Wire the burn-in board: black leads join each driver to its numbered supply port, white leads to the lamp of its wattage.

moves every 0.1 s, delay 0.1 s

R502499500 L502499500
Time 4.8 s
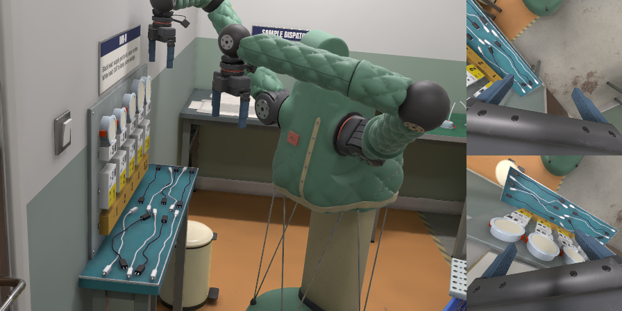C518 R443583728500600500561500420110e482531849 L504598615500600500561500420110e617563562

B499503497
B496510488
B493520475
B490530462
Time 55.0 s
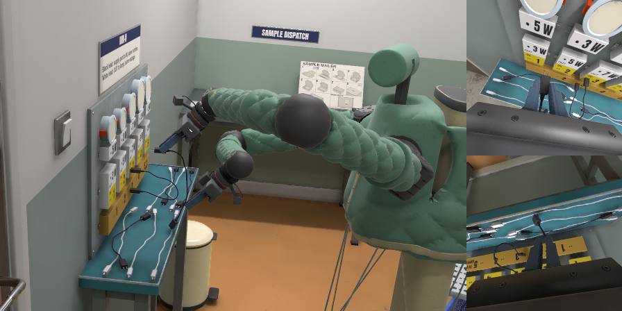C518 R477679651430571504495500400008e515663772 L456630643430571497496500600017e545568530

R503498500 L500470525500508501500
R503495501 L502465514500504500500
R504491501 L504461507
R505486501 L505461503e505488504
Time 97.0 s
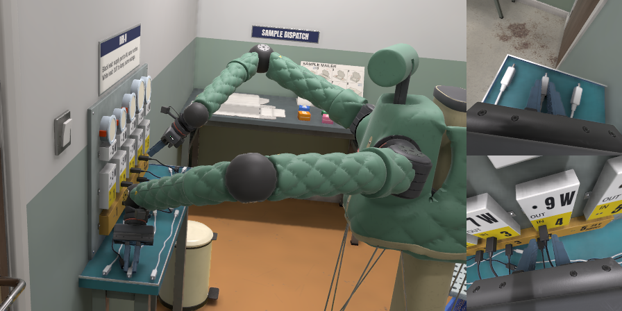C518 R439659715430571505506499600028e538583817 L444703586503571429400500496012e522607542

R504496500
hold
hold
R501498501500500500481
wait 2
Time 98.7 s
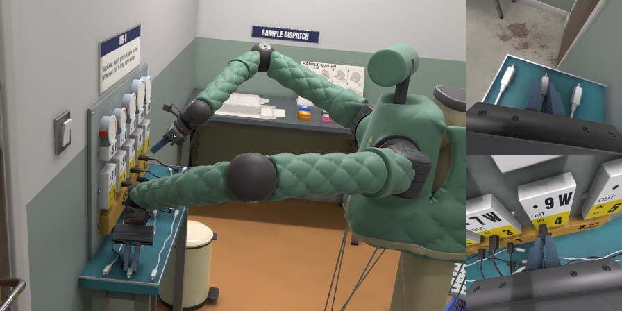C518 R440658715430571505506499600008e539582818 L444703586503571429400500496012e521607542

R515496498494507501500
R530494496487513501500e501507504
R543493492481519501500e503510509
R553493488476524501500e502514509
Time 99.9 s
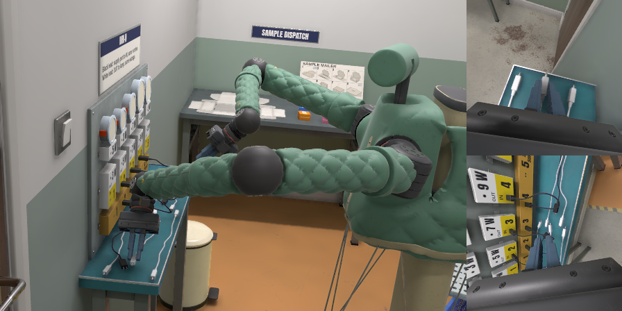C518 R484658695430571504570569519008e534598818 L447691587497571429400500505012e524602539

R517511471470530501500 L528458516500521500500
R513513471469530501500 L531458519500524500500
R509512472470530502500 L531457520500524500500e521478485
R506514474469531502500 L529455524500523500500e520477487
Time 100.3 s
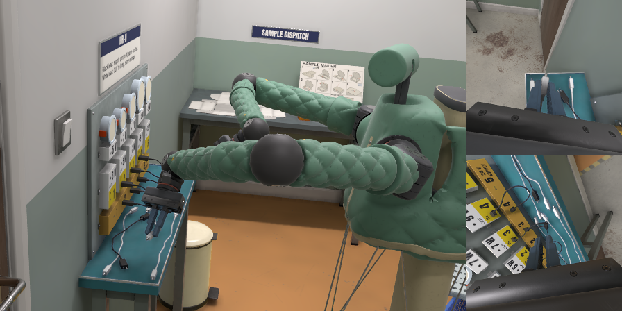C518 R490662683430571504564565460008e524612807 L459674594475570434407500536012e534591530

R503513476470530502500 L526454527500522499500e516479492
R500514480470530502500 L522452532500521499500e512479497
R498513483470530502500 L518450536500519500500e508479502
R496512487471528502500 L514449539500517500500e504477508
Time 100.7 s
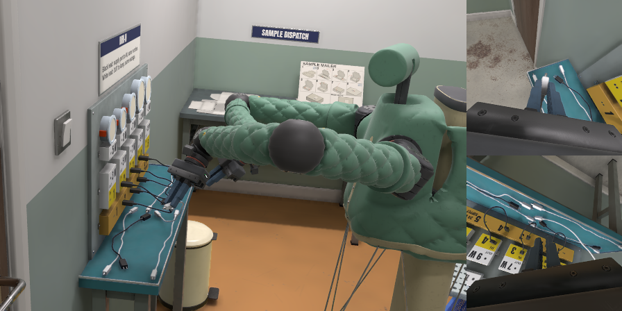C518 R490668673430571505534539415008e518631796 L469655605456571445422500563012e542581525

R493511490472527502500 L513447541500517500500e503476510
R487510493477523501500 L513445543500518500500e503475511
R482508496483517501500 L512446543500518500500e502476512
R480504499491509501500 L508451543500517500500e499479514
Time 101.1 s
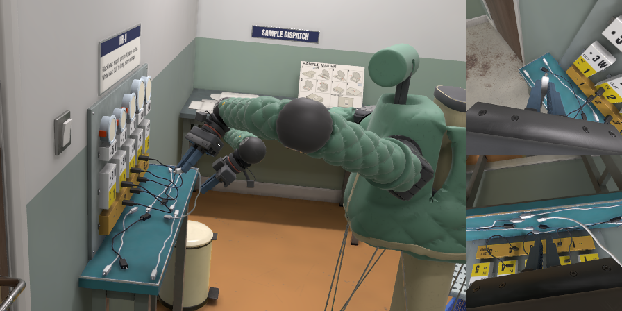C518 R486673669430571504500506400008e518649791 L474634621443571458440500580012e546570528

R481502501496504501500 L502457544500517500500e496483516
R485499501 L494466545500518500500e492487518
R491498501 L486473548500520500500e487492520
L478483549500521500500e482498521
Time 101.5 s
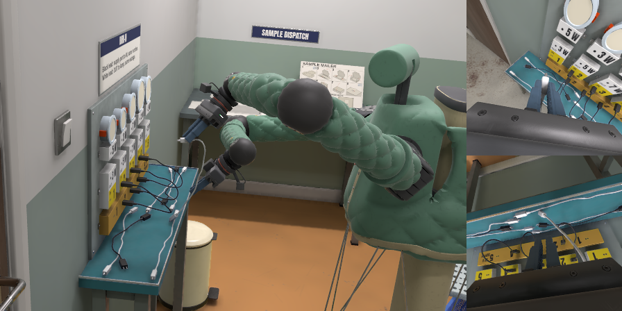C518 R479674669430571504494500400008e519652791 L473618639435571473462501592012e546561534

L472489550501520501500e478504522
L469492548501520501500e477506523
R502499500 L470490546501519501500
R503498500 L477484539500516500500
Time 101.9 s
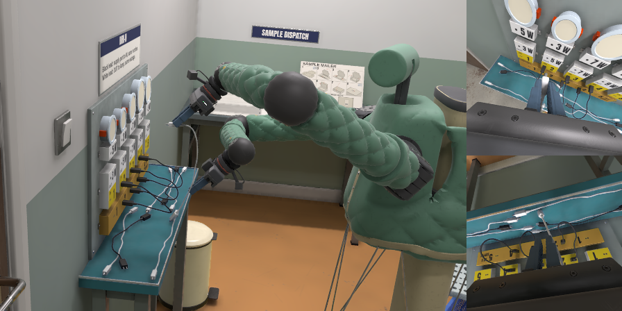C518 R478674669429571504494500400008e519652791 L462614659430571492489500599012e539560543

L483478531500512500500
R503498501 L491468520500508501500
R503497501 L497461510500505501500e501492507
R504493501 L502456504e505488505
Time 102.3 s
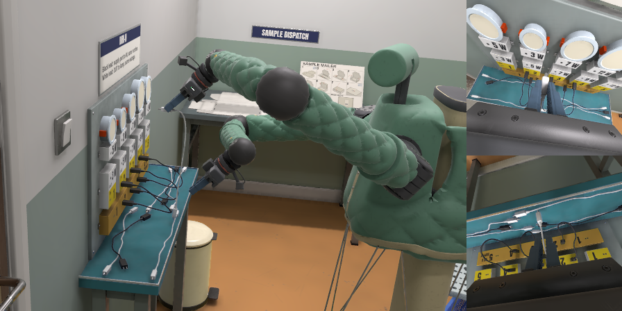C518 R479675669429571504494500400008e519652790 L456604670429571503504500600012e535559549

R505488500 L504457502e505488505
R505484500 L504462501e503490505
R506483500 L504469501e502493505
R505485501 L503478501e500496504
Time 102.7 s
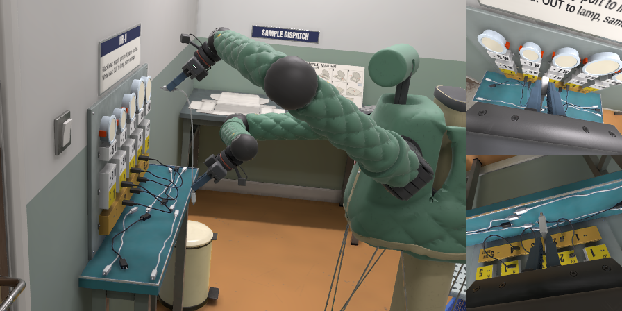C518 R480670669429571504494500400008e518650790 L457589670429571504506500600012e539553550

R504489500 L502486501
L501493501
hold
R501499501
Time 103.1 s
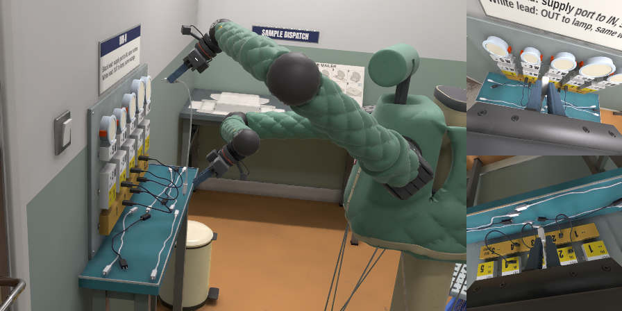C518 R481666669429571504494500400008e517648790 L457584670429571504506500600012e540551550

hold
hold
hold
hold
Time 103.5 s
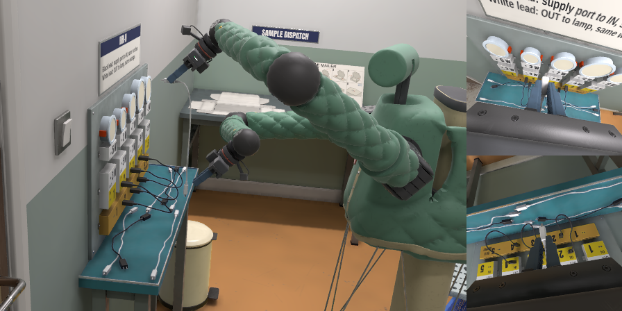C518 R481667669429571504494500400008e517648790 L457584670429571504506500600012e540551550

hold
hold
hold
hold
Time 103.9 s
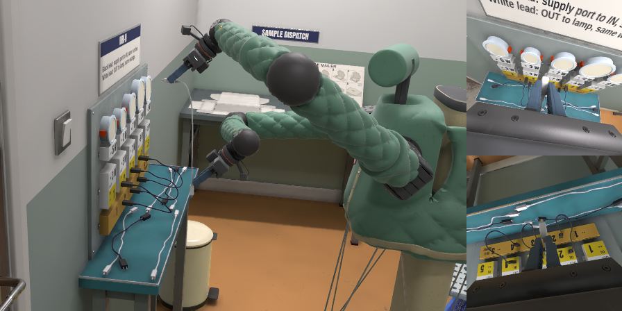C518 R481667669429571504494500400008e517648790 L457584670429571504506500600012e540551550

hold
hold
hold
hold
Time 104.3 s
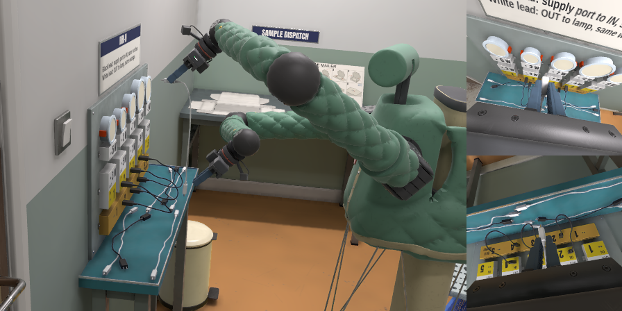C518 R481667669429571504494500400008e517648790 L457584670429571504506500600012e540551550

R501499501499500500534
R501501501499499500500
R500503501500498500500
R500505502500498500500
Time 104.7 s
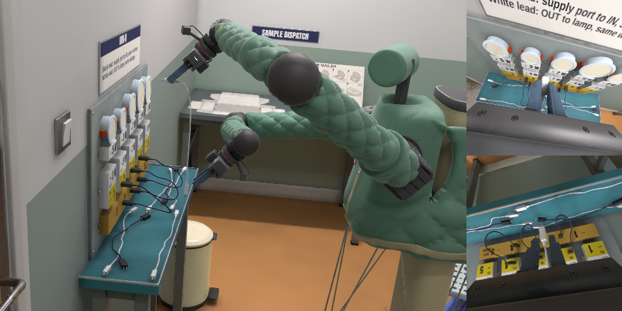C518 R481667669429571503495500400029e518649790 L457584670429571504506500600012e540551550

R499506502500498500500
R499507502500497500500
R496506502
R494506502500498500500
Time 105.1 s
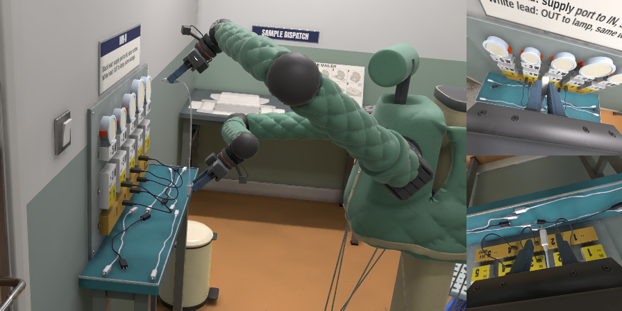C518 R481670669429571501499500400042e519650792 L457584670429571504506500600012e540551550

R490505501e502501504
R488504500
R490501500
R494501500
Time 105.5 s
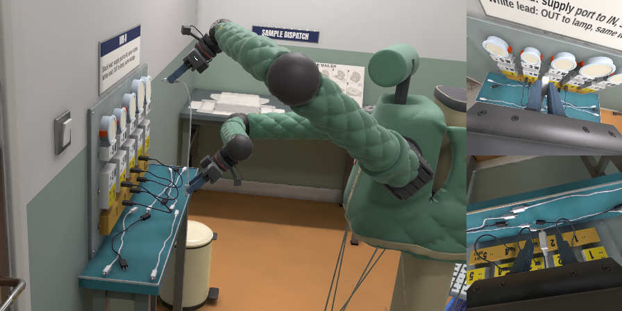C518 R476673670430571500500500400042e520650793 L457584670429571504506500600012e540551550

hold
R500499501
hold
hold
hold
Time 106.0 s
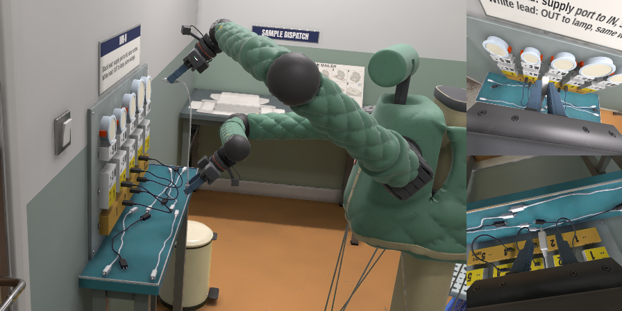C518 R475673670430571500500500400042e520651793 L457584670429571504506500600012e540551550

R501499500500500500460
R501499500500500500460
R501499500500500500460
R501498501499500501479
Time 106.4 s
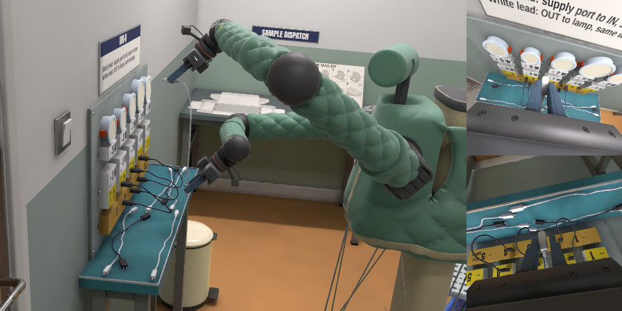C518 R475673669430571500500500400013e520651793 L457584670429571504506500600012e540551550

hold
R501498501500500500500
hold
hold
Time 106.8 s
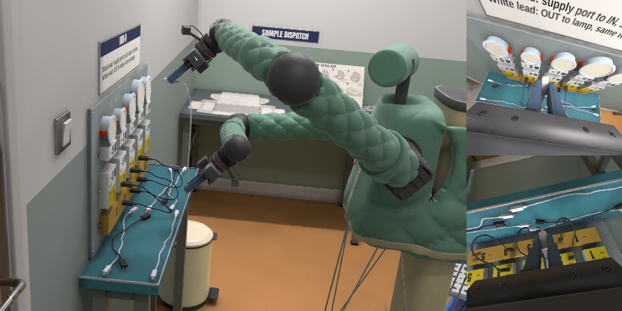C518 R475673670429571500500500400012e520651793 L457584670429571504506500600012e540551550

hold
R501498501502498500500
R501496502505495500500
R500493504511489501500 L502499499
R500490505516484501500 L502501495
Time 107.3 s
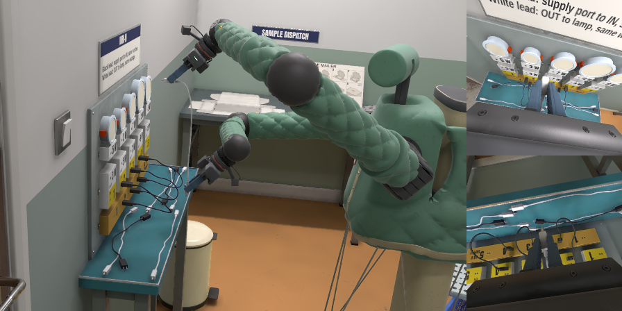C518 R475673670429571500503503400012e519649794 L457584670429571504506500600012e540551550

R499486506522478501500e498463507 L501504490
R499484507527474500500 L500507485
R497481508530472500500 L500510479
R496481508531471500500 L500513474
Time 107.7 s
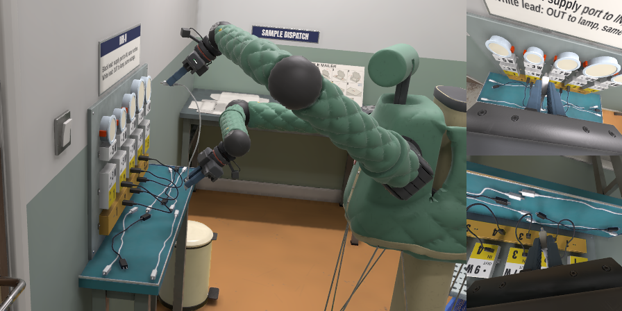C518 R474668672429570500531532411012e519635797 L457586666429570504506500600012e541553547

R494480508531470501500e503454507 L500515472e505517479
R493479509531470501500e505454507 L500517471e506517478
R492479510531471500500e506456505 L500519473e505518480
R491480509531471500500e506460503 L499522478e502519483
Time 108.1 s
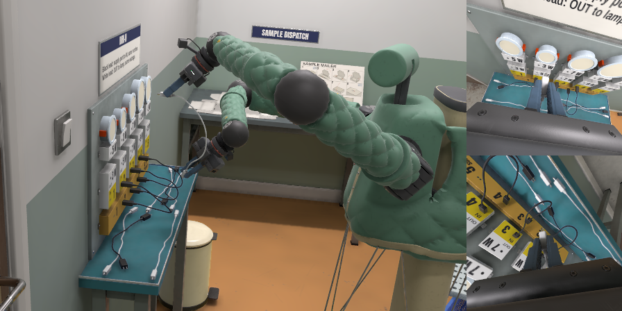C518 R471661675428569501561564453012e520615799 L456593655429570504506500600012e545559537

R489481509532470500500e507461502 L498526481e500520486
R487482509532470500500e507462501 L497529484e498520488
R486484508531471500500e507466499 L498531487e497520490
R485484507532471500500e507467497 L497531487e496520491
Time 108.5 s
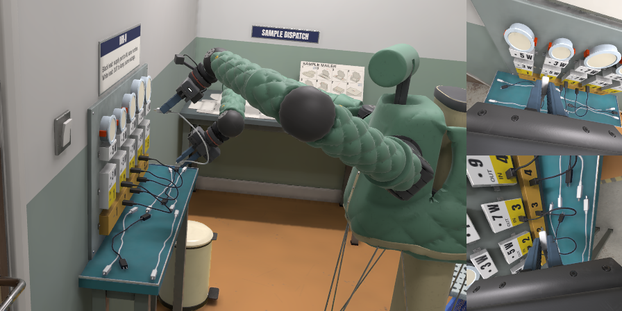C518 R467654679428569502569572511012e523598801 L455603646429571504506500600012e547565530

R483486507532471500500e506470495 L498531488e496519492
R481488507532471500500e506472494 L498528489e496518493
R480491506532471500500e505474492 L499524491e496516495
R478494506531471500500e503478490 L499519494e496513497
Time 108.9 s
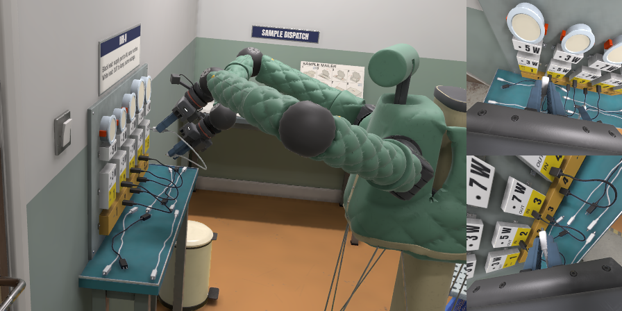C518 R459649681427568503553553566012e527583800 L453616641429571504506500600012e547572525

R476497505530473500500e501481488 L500512497
R476499505527476500500e499486487 L500506498
R475502504523480500500e497491486
R475502503517485500500
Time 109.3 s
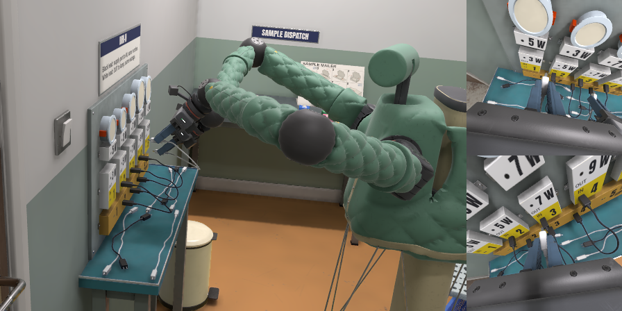C518 R449648683426567504521518596012e528574796 L453623639429570504506500600012e547575524

R478503502510491500500
R481502502505495500500
R488501502
R493500501
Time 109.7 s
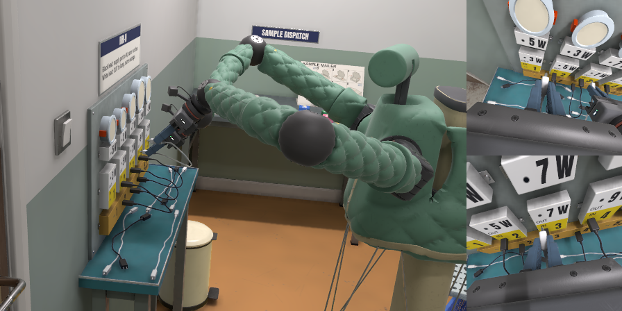C518 R439649684426567504506500600012e527572792 L452623638429571504506500600012e547575523

hold
hold
L501499501
hold
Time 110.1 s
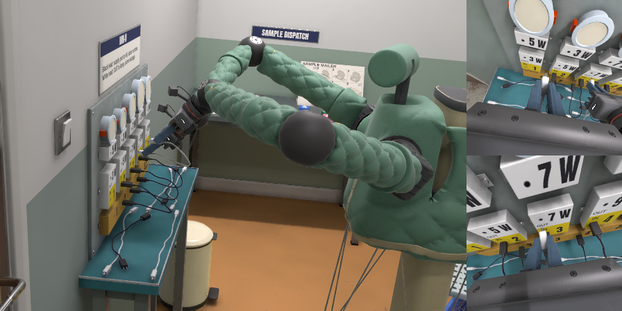C518 R437650684426567504506500600012e527573792 L453623638429571504506500600012e547575523

hold
hold
R498498502
R494498502
R491499501
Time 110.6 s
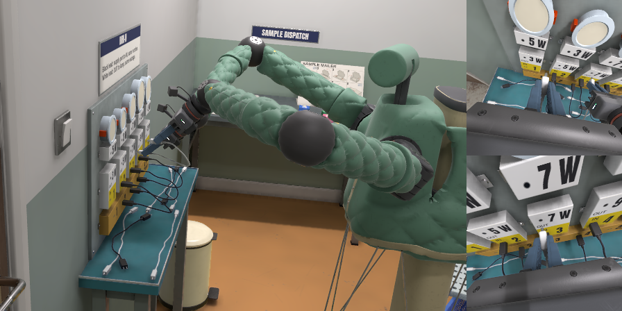C518 R437650684426567504506500600012e527573792 L452623638429571504506500600012e547576523

R490499501500499500500
R490499501
R489498502
R488498502
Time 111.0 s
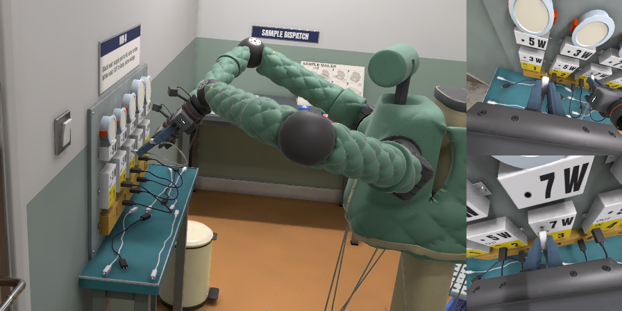C518 R433650684426567504505500600012e526574791 L453623639429571504506500600012e547576523

R485500502
R487501502e494505491
R487501502
R488501502
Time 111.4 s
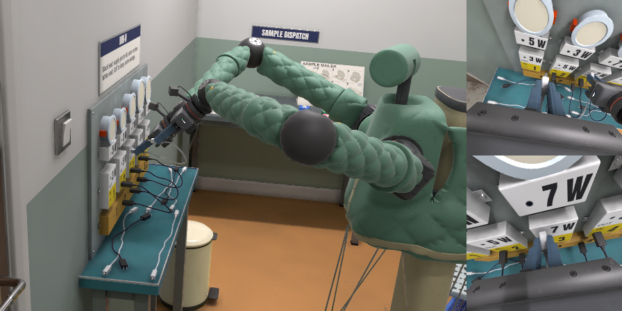C518 R430649684427568504505500600012e525575790 L453623639429570504506500600012e547576524

R490501502
R494501501
R497501501
R498501501 L502498501
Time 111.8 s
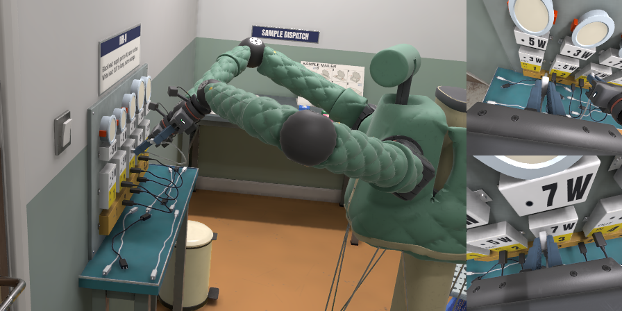C518 R430649684427568504505500600012e525574790 L452623639429571504506500600012e547576524

hold
hold
hold
hold
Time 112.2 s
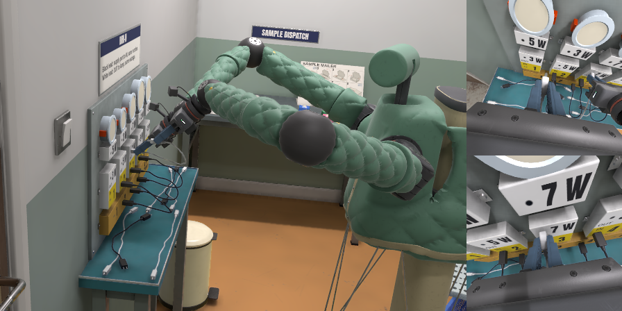C518 R430649684426567504505500600012e526574790 L453623638429571504506500600012e547576524

hold
R499501501
R500501501
R501501501
R502500501
hold
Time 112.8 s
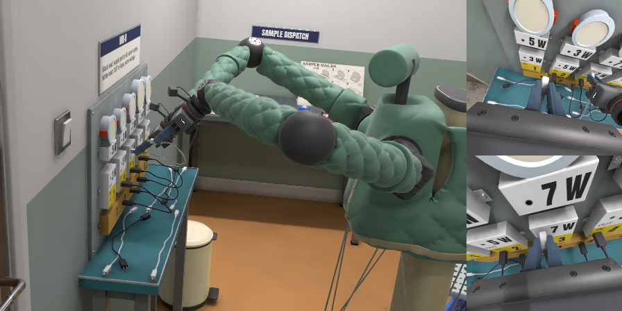C518 R431649684426567504505500600012e526574791 L452623638429571504506500600012e547576524

hold
hold
R502500501500500499516
hold
hold
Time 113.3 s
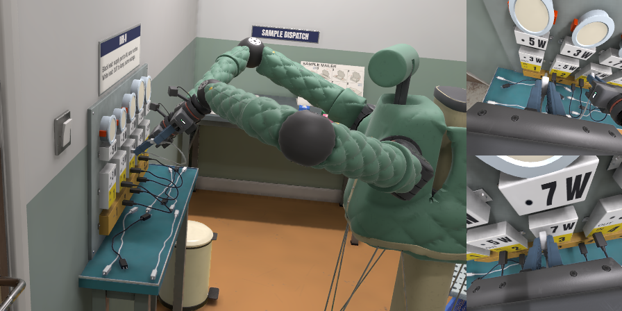C518 R431649684426567504505500600012e526574791 L453623638429571504506500600012e547576523

hold
R502499500
hold
hold
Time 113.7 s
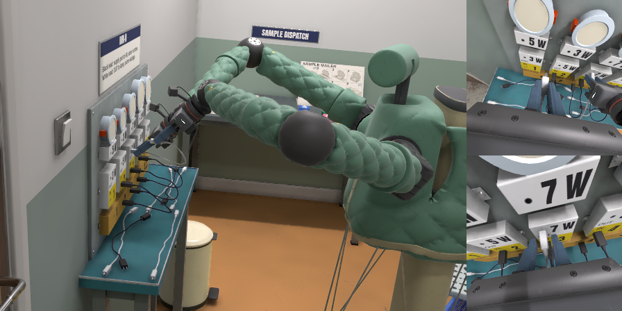C518 R431650684426567504505500600028e526574791 L453623638429571504506500600012e547576523

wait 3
R503497501
R505495501
R511491501
R518487502
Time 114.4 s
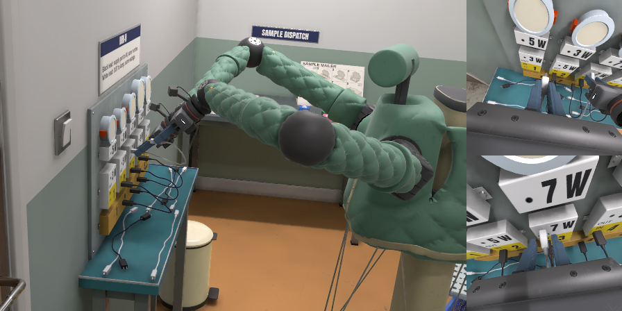C518 R432649684426567504505500600028e526574791 L453623638429571504506500600012e547576523

R529483503
R539480505e511487510
R549480507 L501498503
R557481510 L501499506
